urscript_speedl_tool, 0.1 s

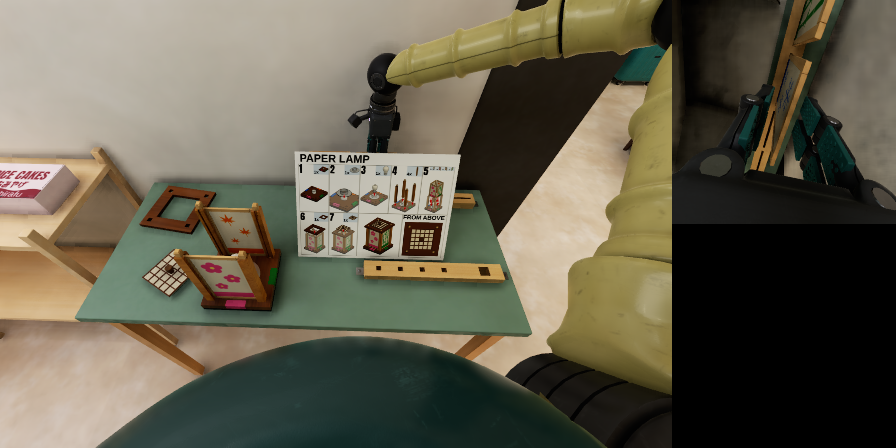R 115 553 689, 0 100 0, 3 0 100, 34. Base. Head -15 52. Camera 746, 0 78 62, 100 0 0

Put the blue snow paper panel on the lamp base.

speedl(in_tool([-0.002, 0.003, -0.004, 0.00, 0.00, 0.00]), a=5)
rq_move(255)
set_base([0.000, 0.000, 0.00])
set_head([0.00, 0.00])
